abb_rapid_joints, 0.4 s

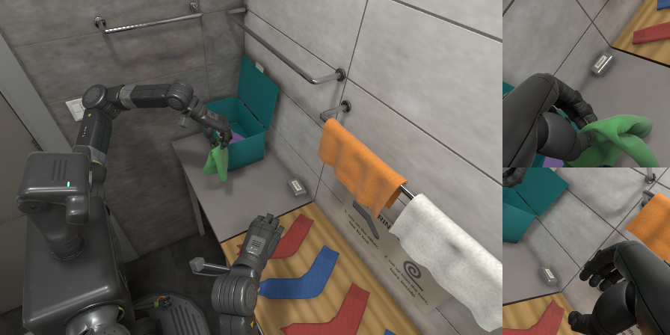R joints 60 48 -21 132 67 -70 23, 454 -121 1084, 42 38 -83, 62 55 56, 41, tips 14 19 124, 21 75 125, 4 75 125, -12 75 121, -28 77 109. L joints 138 62 -108 107 100 -68 21, 489 260 1078, 0 0 -100, -92 40 0, 4, tips 9 -39 123, 22 -56 125, 4 -58 125, -13 -53 122, -28 -53 109. Torso joints 216. Base. Camera 258 -457 1755, 31 61 -73, 90 -44 0
T_ROB_R: MoveAbsJ [60.4,47.8,-21.3,132.1,66.8,-69.5,23.0], vmax, fine, tool0;
T_ROB_R: g_MoveTo 40.9;
T_ROB_R: Set_thumb [14.4,18.8,124.3];
T_ROB_R: Set_index [21.5,74.6,125.2];
T_ROB_R: Set_middle [3.8,74.8,125.0];
T_ROB_R: Set_ring [-12.4,75.3,121.3];
T_ROB_R: Set_little [-27.9,77.4,109.5];
T_ROB_L: MoveAbsJ [138.5,62.4,-108.4,106.6,100.4,-68.0,21.4], vmax, fine, tool0;
T_ROB_L: g_MoveTo 3.6;
T_ROB_L: Set_thumb [9.4,-38.5,123.1];
T_ROB_L: Set_index [21.6,-56.2,125.0];
T_ROB_L: Set_middle [3.9,-58.1,125.2];
T_ROB_L: Set_ring [-12.9,-52.7,121.9];
T_ROB_L: Set_little [-27.8,-53.4,109.3];
Set_torso [215.8];
Set_base [0.0,0.0,0.0];

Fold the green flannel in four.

T_ROB_R: g_MoveTo 41.0;
T_ROB_R: Set_thumb [14.6,19.2,124.3];
T_ROB_R: Set_index [21.4,74.7,125.2];
T_ROB_R: Set_ring [-12.4,75.4,121.3];
T_ROB_R: Set_little [-27.8,77.1,109.4];
T_ROB_L: MoveAbsJ [142.0,68.6,-109.3,110.2,92.8,-75.2,33.6], vmax, fine, tool0;
T_ROB_L: g_MoveTo 0.0;
T_ROB_L: Set_thumb [16.8,-56.3,116.4];
T_ROB_L: Set_index [20.6,-46.6,121.3];
T_ROB_L: Set_middle [4.1,-52.2,122.7];
T_ROB_L: Set_ring [-12.5,-52.8,121.7];
T_ROB_L: Set_little [-27.9,-53.4,109.3];
Set_base [0.1,0.0,0.0];
